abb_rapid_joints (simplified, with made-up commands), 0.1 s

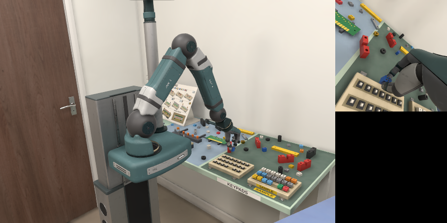R joints -79 32 126 -14 1, 137 490 944, -1 0 -100, 19 98 0, 3, tips 16 34 124, 16 58 126, 7 45 63. Torso joints 711. Base. Camera 806 -523 1518, -72 63 -30, 67 74 -6
MoveAbsJ [-79.2,31.6,125.6,-14.2,0.6], v10, fine, tool0;
g_MoveTo 2.8;
Set_thumb [15.5,33.7,123.8];
Set_index [15.8,58.0,125.5];
Set_middle [6.7,44.9,62.5];
Set_torso [711.3];
Set_base [0.0,0.0,0.0];

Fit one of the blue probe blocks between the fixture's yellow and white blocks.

MoveAbsJ [-79.5,31.5,125.8,-14.3,0.7], v20, fine, tool0;
g_MoveTo 0.0;
Set_thumb [16.3,41.9,121.5];
Set_index [17.2,48.1,122.3];
Set_middle [6.7,44.9,62.4];
Set_base [-2.8,0.0,0.0];
